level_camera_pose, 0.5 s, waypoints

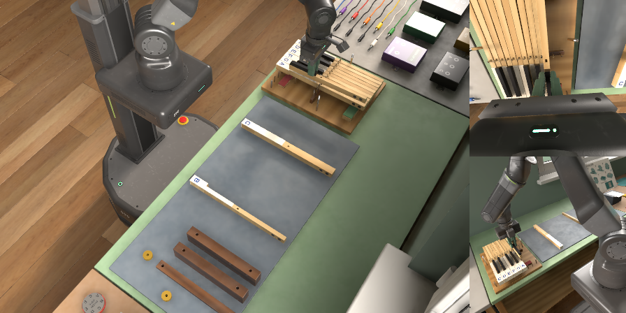R 233 1145 1095, 2 100 -2, -58 0 -82, 10. Base. Camera 1258, -1 83 56, 100 1 0
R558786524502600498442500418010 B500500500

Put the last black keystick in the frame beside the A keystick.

R558786523503600498443499418000
